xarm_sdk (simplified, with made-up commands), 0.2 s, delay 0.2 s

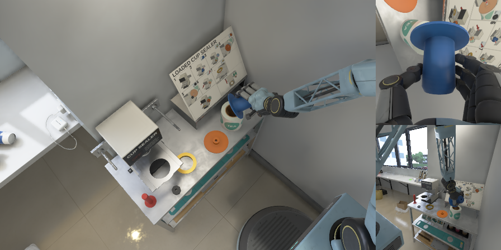R 696 -202 266, 64 -16 -75, 76 3 65, 65, tips 0 -43 175, 30 43 178, 0 45 178, -30 38 177. Base. Camera 361 377 1281, 38 -25 -89, -65 -75 -7
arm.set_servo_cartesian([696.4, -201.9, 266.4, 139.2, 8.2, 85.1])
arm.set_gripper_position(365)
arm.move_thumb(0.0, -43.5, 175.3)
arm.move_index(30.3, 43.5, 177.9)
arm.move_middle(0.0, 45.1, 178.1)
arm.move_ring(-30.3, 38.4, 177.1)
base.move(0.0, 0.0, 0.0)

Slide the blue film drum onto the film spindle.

arm.set_servo_cartesian([695.9, -136.2, 262.8, 141.8, -5.1, 73.0])
arm.set_gripper_position(283)
arm.move_thumb(0.0, -4.9, 162.5)
arm.move_index(30.3, 19.7, 172.9)
arm.move_middle(0.0, 19.3, 173.1)
arm.move_ring(-30.3, 20.8, 173.2)
base.move(-0.1, 0.0, 0.0)
